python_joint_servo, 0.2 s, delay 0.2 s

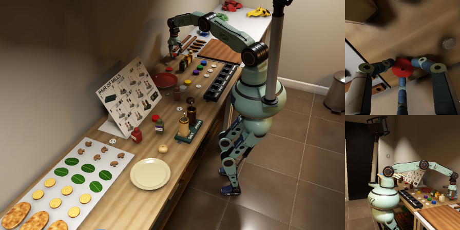R joints 47 67 42 5 66 -57, 465 -509 34, 1 0 -100, 99 14 1, 43, tips 0 -28 147, 26 15 146, -27 15 146. Torso joints 294. Base. Camera 377 1540 1088, 4 -78 -63, -100 -4 -1
arm.servo_j([0.813, 1.164, 0.730, 0.095, 1.160, -0.988])
arm.gripper.move(0.043)
arm.move_thumb(0.000, -0.028, 0.147)
arm.move_index(0.026, 0.015, 0.146)
arm.move_middle(-0.027, 0.015, 0.146)
torso.move(0.294)
base.move(0.000, 0.000, 0.000)

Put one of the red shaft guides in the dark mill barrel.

arm.servo_j([0.795, 0.946, 0.935, 0.094, 1.178, -1.029])
arm.gripper.move(0.029)
arm.move_thumb(0.000, -0.019, 0.143)
arm.move_index(0.013, 0.007, 0.141)
arm.move_middle(-0.014, 0.008, 0.142)
